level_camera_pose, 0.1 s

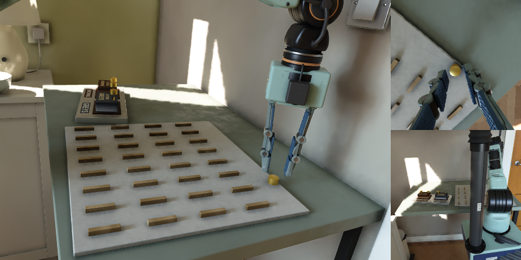R 186 265 545, 0 100 0, 98 0 -21, 30. Base. Camera 319, 4 37 93, 99 -11 0
R547566386500600500598500479030 B500500500

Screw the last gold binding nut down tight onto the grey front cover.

R547570386500600500598500478030
